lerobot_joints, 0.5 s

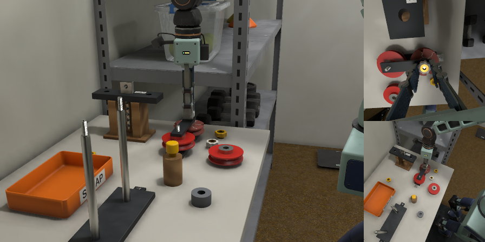R joints 17 27 20 107 -11 49 -16, 498 -12 84, 0 0 -100, 40 -92 0, 28. Torso joints 337. Base. Camera 22 854 405, 47 -82 -34, -87 -49 -1
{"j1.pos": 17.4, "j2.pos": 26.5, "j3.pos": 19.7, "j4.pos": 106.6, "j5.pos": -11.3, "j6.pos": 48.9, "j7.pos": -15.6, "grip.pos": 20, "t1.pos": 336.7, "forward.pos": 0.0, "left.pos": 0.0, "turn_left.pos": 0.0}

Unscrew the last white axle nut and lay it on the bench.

{"j1.pos": 28.3, "j2.pos": 29.0, "j3.pos": 33.5, "j4.pos": 106.7, "j5.pos": -19.9, "j6.pos": 50.5, "j7.pos": -72.5, "grip.pos": 14, "t1.pos": 336.7, "forward.pos": 0.0, "left.pos": 0.0, "turn_left.pos": 0.0}
